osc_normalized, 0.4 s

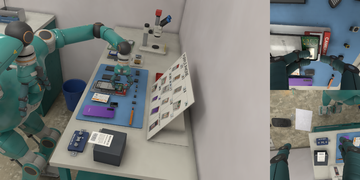R 308 -251 275, 0 0 -100, 0 100 0, 126, tips 0 -75 146, 12 74 147, -12 74 147. L 529 196 35, 1 -20 -98, 100 5 0, 22, tips 0 21 130, 12 -19 130, -12 -18 131. Base. Camera 694 -777 782, -7 79 -60, 98 15 9

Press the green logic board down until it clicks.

[0.000, 0.000, 0.000, 0.000, 0.000, 0.000, -1.00, 0.000, 0.000, 0.000, 0.000, 0.000, 0.000, 0.000, 0.000, 0.000, 0.001, 0.005, -0.088, 0.001, 0.006, -0.012, 0.67, 0.000, -0.006, -0.004, 0.000, 0.000, 0.000, 0.000, 0.000, 0.000, 0.000, 0.000, 0.000]
